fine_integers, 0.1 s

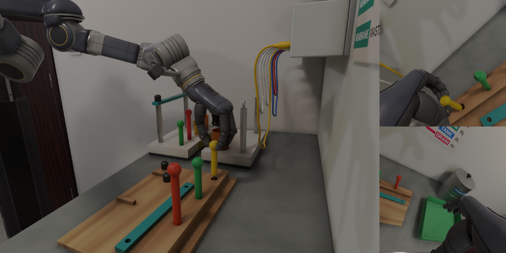R 543 -105 338, 0 0 -100, 100 0 0, 96, tips 15 -12 123, 21 106 124, 4 106 125, -13 107 122, -28 104 102. L 681 281 123, 0 1 -100, -97 -25 0, 16, tips 15 -32 124, 24 -63 126, 6 -63 125, -10 -40 60, -21 -39 54. Base. Camera 1027 -134 312, -69 68 -27, 71 71 -4
54338,-10469,33834,-22205,-22211,64,9600,1494,-1202,12307,2111,10564,12424,395,10632,12533,-1255,10668,12163,-2815,10436,10223,68083,28121,12267,-24727,19251,105,1615,1543,-3163,12421,2392,-6269,12550,617,-6286,12531,-978,-3985,5972,-2104,-3929,5428,0,0,0

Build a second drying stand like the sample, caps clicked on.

54320,-10478,33844,-22203,-22208,73,9600,1492,-1201,12307,2112,10562,12425,393,10631,12533,-1256,10666,12164,-2815,10434,10224,66736,30203,15560,-24988,18934,112,167,1593,-4647,12009,2269,-5517,12340,591,-5512,12233,-978,-4085,5672,-2104,-4029,5228,6,-12,-2
